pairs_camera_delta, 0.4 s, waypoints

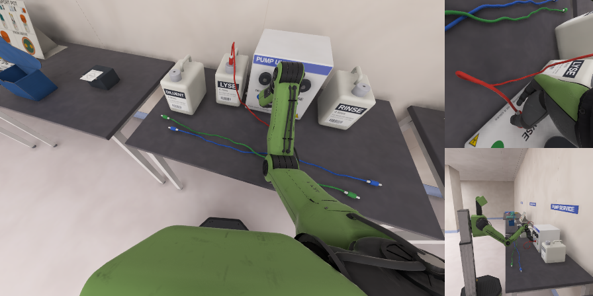R 232 -191 658, 61 3 79, -79 6 61, 13, tips 15 27 125, 15 67 126, 7 44 73, -10 40 66. Base. Head 4 58. Camera 548, 0 -53 -85

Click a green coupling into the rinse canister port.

position x=-20 y=-4 z=-37 rotation rx=+1.4 ry=-2.1 rz=+0.9 grip=+1 thumb thumb_x=+0 thumb_y=+0 thumb_z=+0 index index_x=+0 index_y=+0 index_z=+0 middle middle_x=+0 middle_y=+0 middle_z=+0 ring ring_x=+0 ring_y=+0 ring_z=+0 | base forward=+0 left=+0 turn_left=+0.0
